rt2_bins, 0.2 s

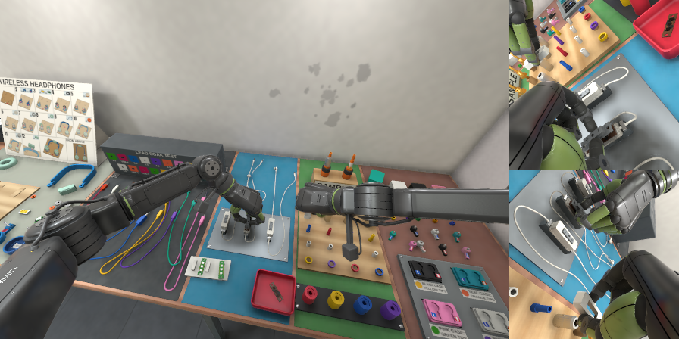R 497 -158 89, 47 -16 -87, 33 94 1, 6, tips 16 31 124, 16 60 125, 7 45 62, -10 43 56, -22 41 50. L 497 12 28, 0 -3 -100, 20 98 -3, 2, tips 18 -34 106, 19 -57 108, 7 -44 68, -10 -40 60, -21 -40 54. Base. Camera 120 -2 585, 74 -1 -67, -1 -100 0

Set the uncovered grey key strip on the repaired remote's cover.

0 128 128 128 128 128 128 255 128 128 128 128 128 128 128 128 128 128 128 128 128 128 128 128 130 134 128 128 128 255 128 128 128 128 128 128 128 128 126 128 128 128 128 127 127 128 128 128
